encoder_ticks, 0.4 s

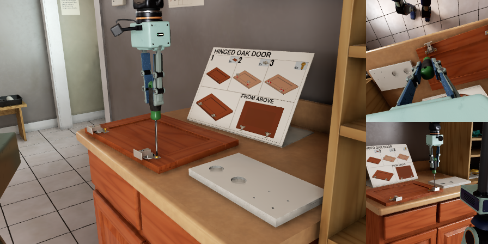R joints -8 17 24 105 -10 61 13, 430 200 189, 0 -3 -100, -39 92 -3, 31. Torso joints 407. Base. Camera 319 -657 378, 20 93 -29, 98 -22 -3
1961,2245,2319,3239,1937,2738,2191,31,407,0,0,2048

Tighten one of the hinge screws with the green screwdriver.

1911,2240,2252,3244,1972,2728,2553,22,407,0,0,2048
